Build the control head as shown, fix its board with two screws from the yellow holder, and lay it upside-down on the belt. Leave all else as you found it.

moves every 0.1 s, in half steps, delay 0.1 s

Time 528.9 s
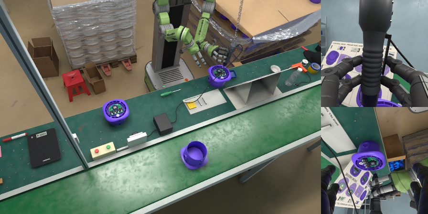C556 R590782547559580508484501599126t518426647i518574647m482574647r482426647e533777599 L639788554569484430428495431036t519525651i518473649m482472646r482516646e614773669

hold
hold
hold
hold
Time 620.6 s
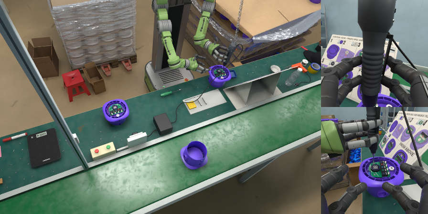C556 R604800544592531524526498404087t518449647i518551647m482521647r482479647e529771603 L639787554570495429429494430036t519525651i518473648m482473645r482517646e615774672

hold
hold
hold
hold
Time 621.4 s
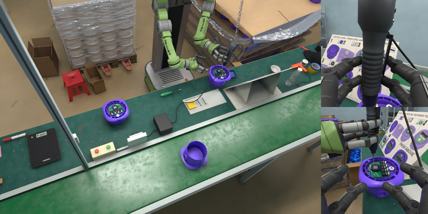C556 R604800544592531524526498404087t518449647i518551647m482521647r482479647e529771603 L639787554570495429429494430036t519525651i518473648m482473645r482517646e615774672

hold
hold
hold
hold
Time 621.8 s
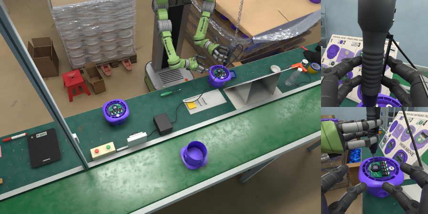C556 R604800544592531524526498404087t518449647i518551647m482521647r482479647e529771603 L639787554570495429429494430036t519525651i518473648m482473645r482517646e615774672

hold
hold
L501502502
L504502502498500501500
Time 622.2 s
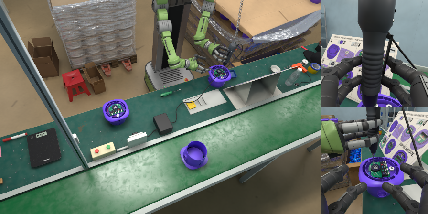C556 R604800544592531524526498404087t518449647i518551647m482521647r482479647e529771603 L639787554570495429429494430036t519525651i518473648m482473645r482517646e615774672

hold
hold
hold
hold
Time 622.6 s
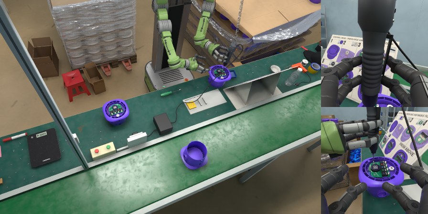C556 R604800544592531524526498404087t518449647i518551647m482521647r482479647e529771603 L640788554570495429429494430036t519525651i518473648m482473645r482517646e615774672

hold
hold
hold
hold
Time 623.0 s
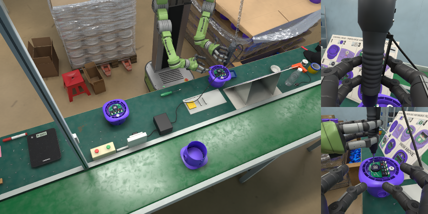C556 R604800544592531524526498404087t518449647i518551647m482521647r482479647e529771603 L640788554570495429429494430036t519525651i518473648m482473645r482517646e615774672

hold
hold
hold
hold
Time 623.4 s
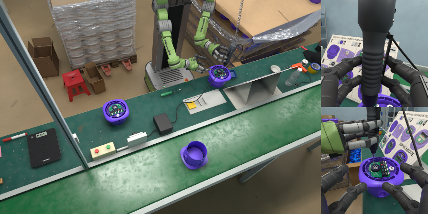C556 R604800544592531524526498404087t518449647i518551647m482521647r482479647e529771603 L640788554570495429429494430036t519525651i518473648m482473645r482517646e615774672

hold
hold
hold
hold
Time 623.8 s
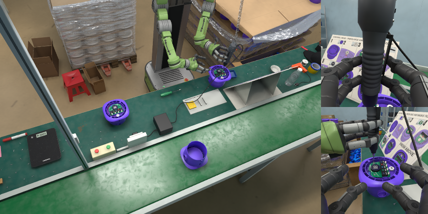C556 R604800544592531524526498404087t518449647i518551647m482521647r482479647e529771603 L640788554570495429429494430036t519525651i518473648m482473645r482517646e615774672

hold
hold
hold
hold
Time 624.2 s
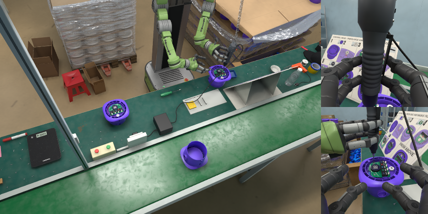C556 R604800544592531524526498404087t518449647i518551647m482521647r482479647e529771603 L640788554570495429429494430036t519525651i518473648m482473645r482517646e615774672

hold
hold
hold
hold
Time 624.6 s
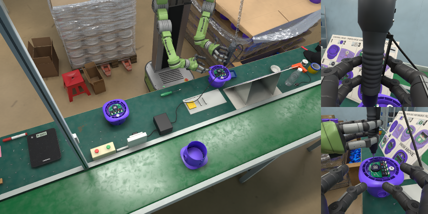C556 R604800544592531524526498404087t518449647i518551647m482521647r482479647e529771603 L640788554570495429429494430036t519525651i518473648m482473645r482517646e615774672

hold
hold
hold
hold
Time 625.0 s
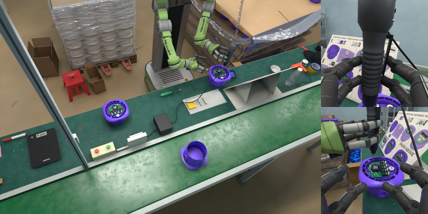C556 R604800544592531524526498404087t518449647i518551647m482521647r482479647e529771603 L640788554570495429429494430036t519525651i518473648m482473645r482517646e615774672

L499500503
hold
hold
hold
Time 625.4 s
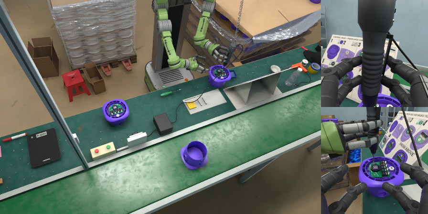C556 R604800544592531524526498404087t518449647i518551647m482521647r482479647e529771603 L640788554571495429429494430036t519525651i518473648m482473645r482517646e615774672

hold
hold
hold
hold
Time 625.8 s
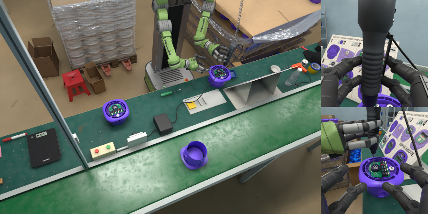C556 R604800544592531524526498404087t518449647i518551647m482521647r482479647e529771603 L640788554571495429429494430036t519525651i518473648m482473645r482517646e615774672

hold
hold
hold
hold
